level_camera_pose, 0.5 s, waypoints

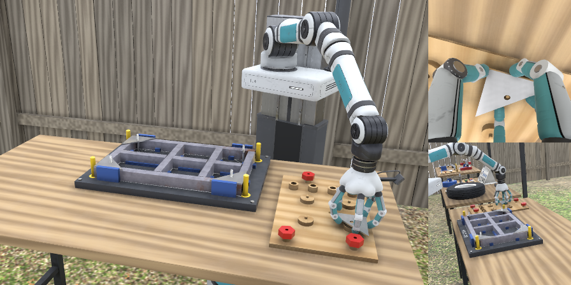R 391 587 989, 0 100 0, -79 0 -62, 73, tips 0 -37 146, 35 -11 147, 29 44 146, -26 36 146, -70 -23 147. Base. Camera 597, 1 35 94, 100 -2 0
R598647497500600500421500438073t500500500i500500500m500500500r500500500l500500500 B500500500

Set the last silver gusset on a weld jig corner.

R594636502500600500421500438059t500506498i493504497m499493499r503496499
